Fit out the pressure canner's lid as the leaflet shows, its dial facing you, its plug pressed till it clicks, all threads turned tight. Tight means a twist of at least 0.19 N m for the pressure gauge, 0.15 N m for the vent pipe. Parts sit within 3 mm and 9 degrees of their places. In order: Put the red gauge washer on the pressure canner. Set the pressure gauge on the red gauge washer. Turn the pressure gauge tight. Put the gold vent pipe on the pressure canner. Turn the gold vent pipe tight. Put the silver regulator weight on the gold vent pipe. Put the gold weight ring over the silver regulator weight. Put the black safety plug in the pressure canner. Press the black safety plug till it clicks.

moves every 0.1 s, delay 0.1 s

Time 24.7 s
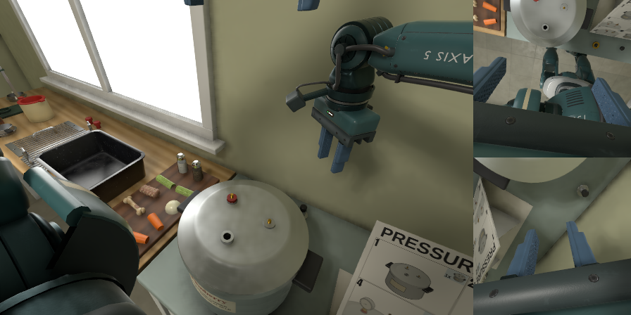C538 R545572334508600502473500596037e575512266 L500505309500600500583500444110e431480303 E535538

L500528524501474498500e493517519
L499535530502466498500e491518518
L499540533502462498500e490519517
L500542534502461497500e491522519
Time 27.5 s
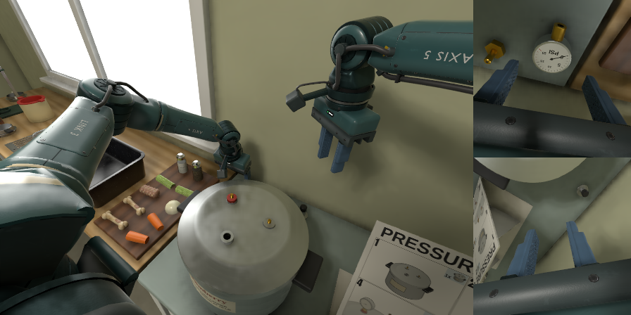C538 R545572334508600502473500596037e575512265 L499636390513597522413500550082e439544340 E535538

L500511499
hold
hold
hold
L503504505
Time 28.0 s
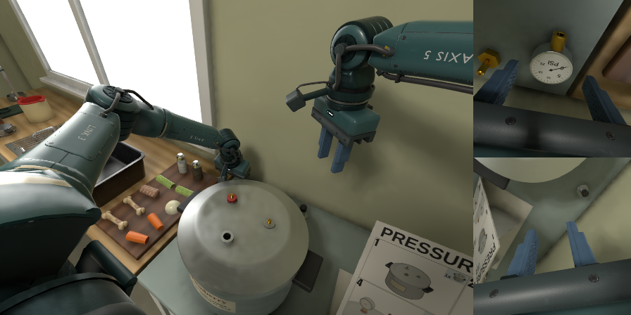C538 R545572334508600502473500596037e575512265 L499640390513597522413500550082e440547340 E535538

L505509508500501500500
L504515506
L501519502
L500517500e508507500
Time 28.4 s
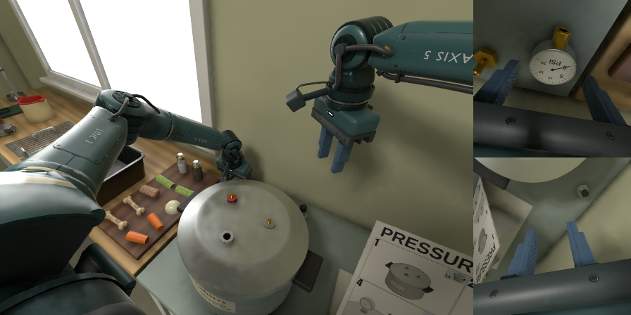C538 R545572334508600502473500596037e575512265 L501645392513597522414500551082e445551341 E535538

L500512500
L500506500
hold
hold
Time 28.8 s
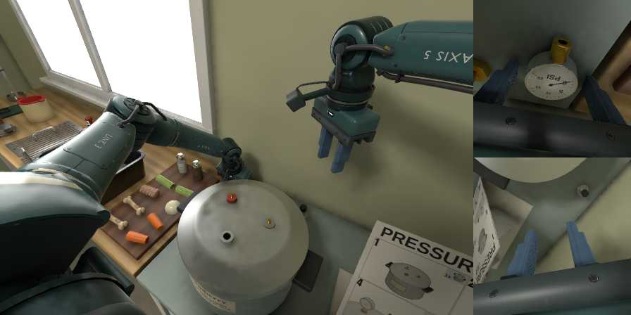C538 R545572334508600502473500596037e575512265 L501649392513597522414500551082e446553341 E535538

L500500500500500500472
hold
hold
hold
hold
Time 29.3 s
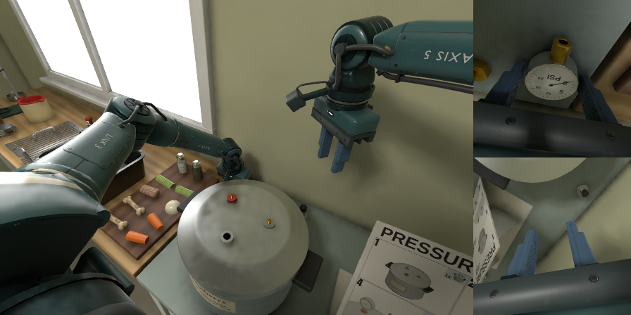C538 R545572334508600502473500596037e575512265 L501649392513597522414500551063e446553341 E535538

hold
hold
L500500500500500500493
L500500500500500500504
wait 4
L500489500
L500477500
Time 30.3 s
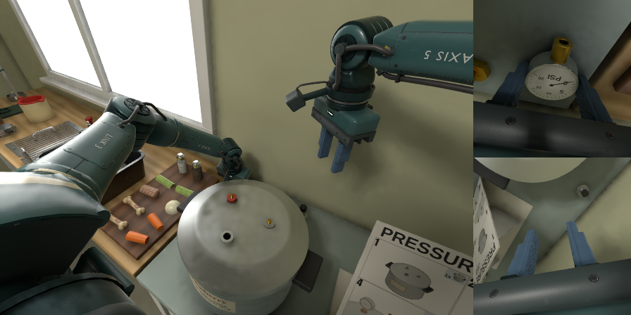C538 R545572334508600502473500596037e575512265 L501648392513597522414500551059e446551341 E535538

L500464501
L500456500
L500449499
L499447498
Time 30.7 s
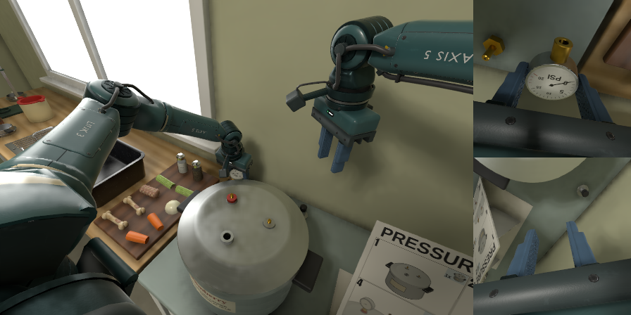C538 R545572334508600502473500596037e575512265 L501632392513597523414500551059e441545340 E535538

L498446497e486474496
L497446495
L495447492
L494447491
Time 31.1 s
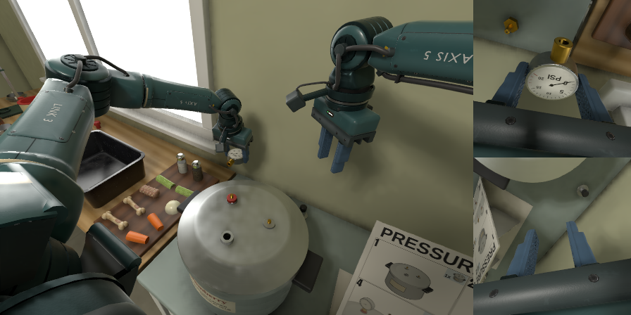C538 R545573334508600502473500596037e575512265 L499609390513597523414500551059e433534338 E535538

L494447490
L493447489
L493447488e487481490
L493448488
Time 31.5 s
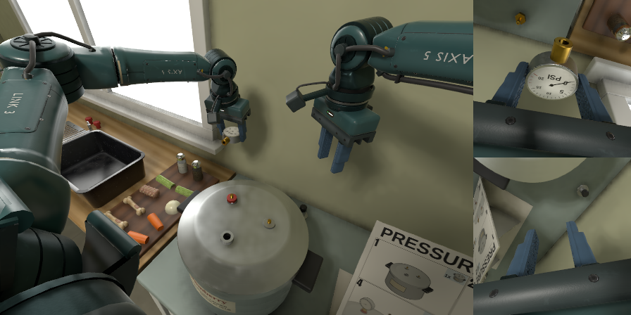C538 R545573334508600502473500596037e575512265 L496585385513597523414500551059e426526334 E535538

L493452489
L493458490
L495468492
L497479495
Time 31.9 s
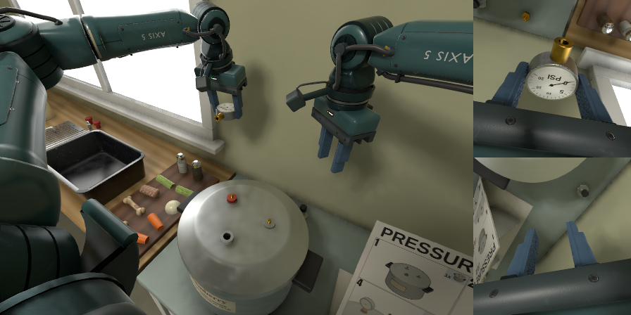C538 R545572334508600502473500596037e575512265 L493565381513597522414500551059e421520331 E535538

L499489498
hold
hold
B500500501
B498500510
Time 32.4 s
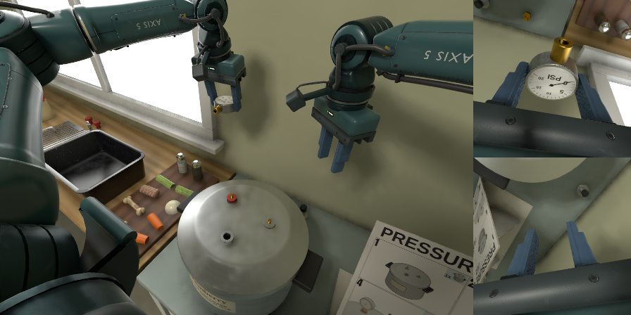C538 R545572334508600502473500596037e575512265 L493561380513597522414500551059e421519330 E535538

B496500525
L498499500 B494501542
B492501555
B490501562
